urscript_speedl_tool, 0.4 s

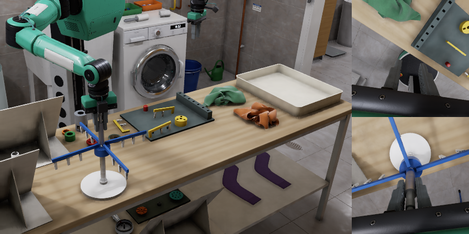R -230 759 1298, 1 100 0, 90 -1 44, 19. L 125 659 2047, 0 100 0, -51 0 -86, 31. Base. Camera 1017, 2 48 88, 100 -4 0

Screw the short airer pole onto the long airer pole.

speedl(in_tool([0.001, 0.001, 0.021, 0.00, 0.00, 0.00]), a=5) # right
rq_move(255) # right
speedl(in_tool([0.000, 0.000, 0.000, 0.00, 0.00, 0.00]), a=5) # left
rq_move(184) # left
set_base([0.000, 0.000, 0.000])
